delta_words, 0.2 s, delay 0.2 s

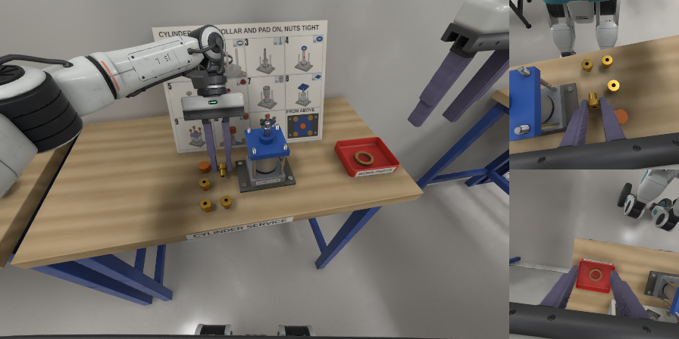R 326 225 313, 0 100 0, -98 0 -18, 62. L -80 388 333, 6 88 -48, -99 0 -14, 23. Base. Head 0 50. Camera 423, 0 77 64, 100 0 0

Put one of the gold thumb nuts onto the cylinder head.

L left 2 up 16 near 1 tipaway 7 cw 5 tipleft 1 close 23 B500500500
